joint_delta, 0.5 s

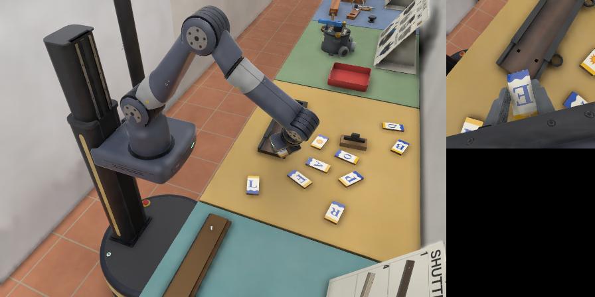R joints 3 45 77 29 80 30, 500 87 81, -30 49 -82, 71 69 15, 36. Torso joints 499. Base. Camera 635 -730 795, -28 69 -67, 93 37 -1

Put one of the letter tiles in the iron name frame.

R362593379349671359491
